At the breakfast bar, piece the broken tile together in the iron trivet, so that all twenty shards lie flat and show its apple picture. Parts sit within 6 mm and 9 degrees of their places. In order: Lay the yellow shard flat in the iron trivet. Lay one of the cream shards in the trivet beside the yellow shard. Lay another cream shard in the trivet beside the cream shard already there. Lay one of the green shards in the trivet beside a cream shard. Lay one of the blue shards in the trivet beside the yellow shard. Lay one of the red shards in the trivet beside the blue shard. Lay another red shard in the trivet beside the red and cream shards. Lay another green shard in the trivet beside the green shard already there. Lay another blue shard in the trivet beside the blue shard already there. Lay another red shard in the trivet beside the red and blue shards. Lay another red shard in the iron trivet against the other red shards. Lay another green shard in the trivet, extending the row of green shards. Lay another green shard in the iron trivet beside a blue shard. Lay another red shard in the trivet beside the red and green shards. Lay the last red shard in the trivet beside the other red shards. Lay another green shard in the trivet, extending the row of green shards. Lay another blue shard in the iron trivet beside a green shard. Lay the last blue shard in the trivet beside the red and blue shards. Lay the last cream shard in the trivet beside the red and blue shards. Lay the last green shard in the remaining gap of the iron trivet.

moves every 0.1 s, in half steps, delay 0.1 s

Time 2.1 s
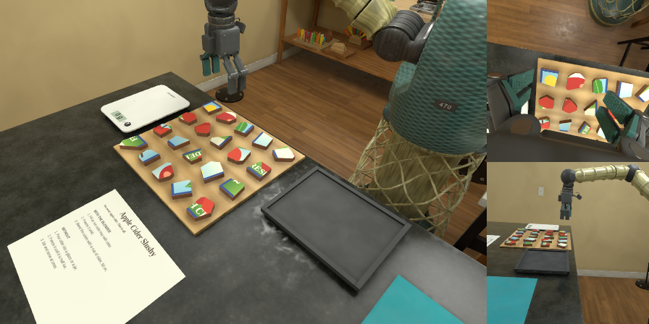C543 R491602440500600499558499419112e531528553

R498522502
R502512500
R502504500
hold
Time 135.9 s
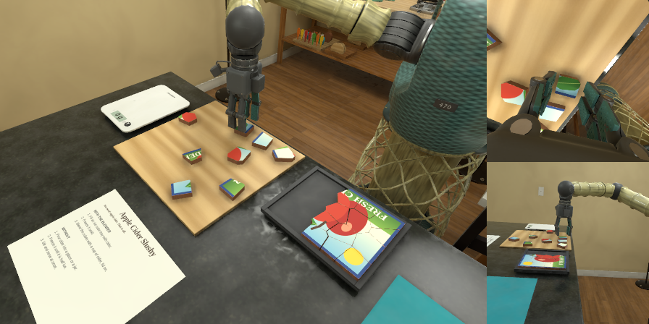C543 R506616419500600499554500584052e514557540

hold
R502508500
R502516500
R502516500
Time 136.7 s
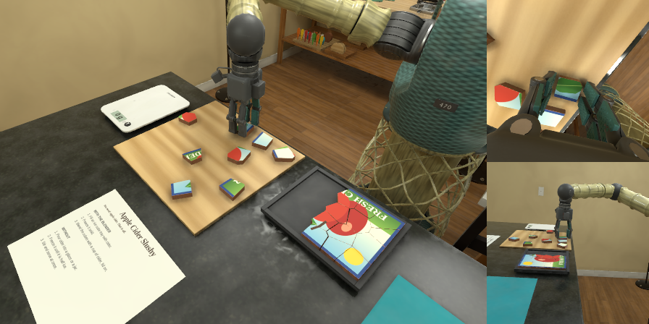C543 R506619419500600500554500584052e513558539

hold
R502500500500500500487
hold
hold
R500498500
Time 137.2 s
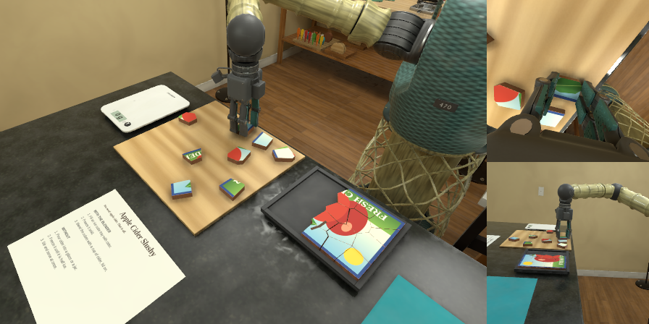C543 R506620419500600500554500584042e513558539

hold
R502498500500500500495
hold
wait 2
R502484494500504500500
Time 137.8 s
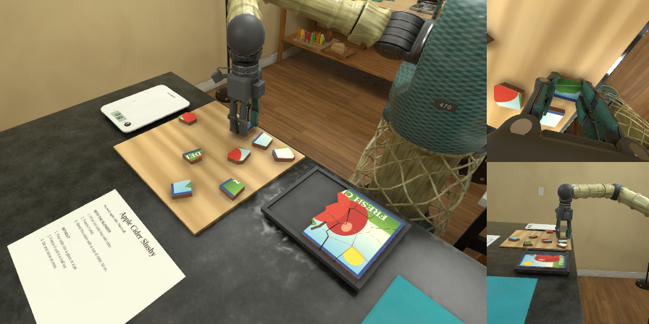C543 R506619419500600499554500584042e513558539

R507470484500510500500
R520466449500532500500
R532472414502558500500e498450414
R539480392502570500500e501446392
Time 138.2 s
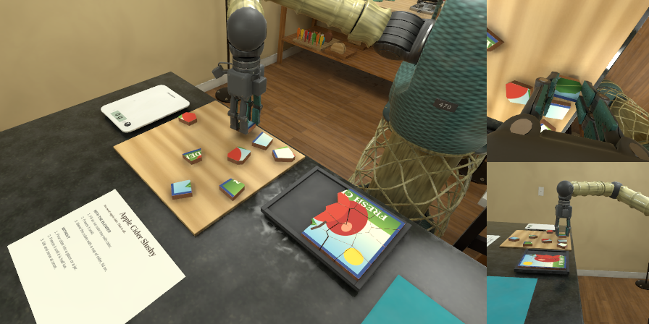C543 R508614412500600500568500574042e513551529

R543488388500574500500e507448390
R541490390498576500500e513450389
R539492390498576500500e517456389
R541496388498576500500e523458389
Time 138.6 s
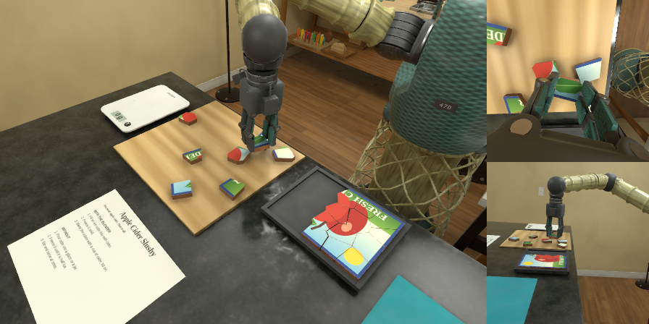C543 R516611388500600501597500526042e515540504

R541498386498576500500e527464389
R541496388498576500500e533466388
R541498390498578500500e539470388
R539502390498578500500e543476390
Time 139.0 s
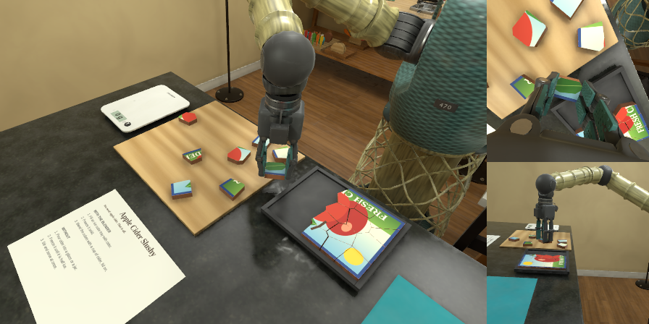C543 R525611361500600501593500463042e522532479

R537504394498572500500e545482394
R530508417498556500500e536490418
R519512445498538502500e524498447
R507512476498520500500e509502476
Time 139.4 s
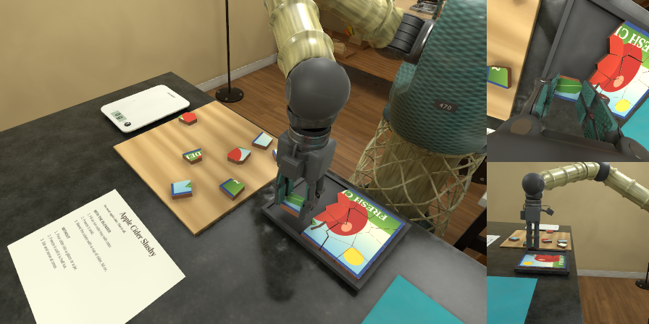C543 R531612343500600501571500429042e529530460

R500510494
hold
hold
R502498500
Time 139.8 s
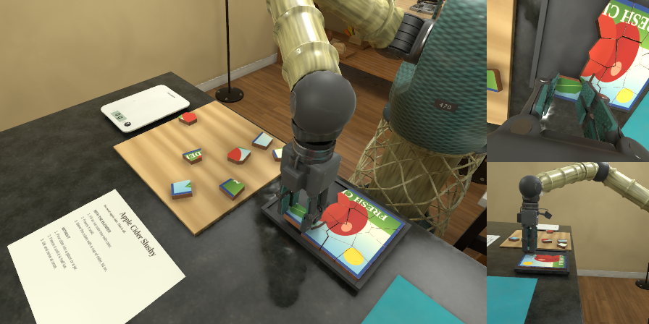C543 R531614342500600500567500426042e529531459

hold
hold
R500500500
R500502500
R500506500
